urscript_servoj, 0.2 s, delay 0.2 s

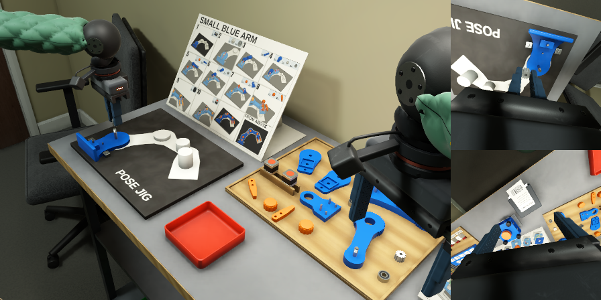R joints 111 71 -87 131 -69 103 -99, 525 -330 300, 0 0 -100, 32 95 0, 110. L joints 114 78 -114 127 93 -86 45, 578 419 113, 0 0 -100, 5 100 0, 17. Torso joints 608. Base. Camera 161 -435 663, 56 59 -58, 73 -68 1
servoj([1.9445, 1.2450, -1.5104, 2.2907, -1.2067, 1.7962, -1.7297]) # right
rq_move(0) # right
servoj([1.9854, 1.3629, -1.9886, 2.2189, 1.6254, -1.5032, 0.7840]) # left
rq_move(215) # left
set_torso([0.608])
set_base([0.000, 0.000, 0.0000])

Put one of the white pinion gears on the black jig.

servoj([1.9432, 1.2432, -1.5116, 2.2881, -1.2084, 1.7964, -1.7308]) # right
servoj([1.9509, 1.4678, -1.9908, 2.2395, 1.5727, -1.5113, 0.7387]) # left
rq_move(255) # left
set_base([0.000, 0.000, -0.0003])
